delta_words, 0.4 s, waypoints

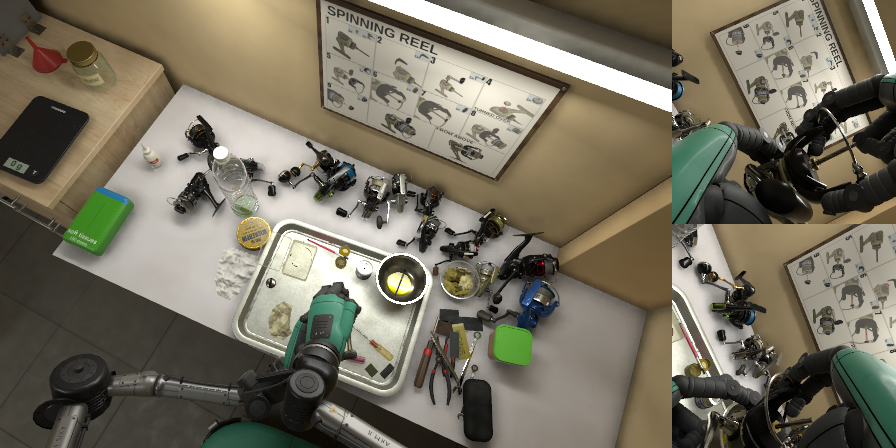R 12 782 129, 37 91 17, -5 -17 98, 52, tips 15 12 124, 23 86 125, 6 72 125, -10 43 56, -22 42 51. L 20 826 114, 94 -32 13, 15 4 -99, 83, tips 15 2 125, 24 -93 125, 6 -98 125, -9 -40 58, -21 -40 53. Base. Camera 1039, 0 93 36, 100 0 0

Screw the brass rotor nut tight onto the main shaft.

R up 1 tipaway 0 close 15t502524496i497477497m501500499r500499500l500500500 L right 0 tipaway 0 close 15t504456496i499523500m500523499r499499499l500499499
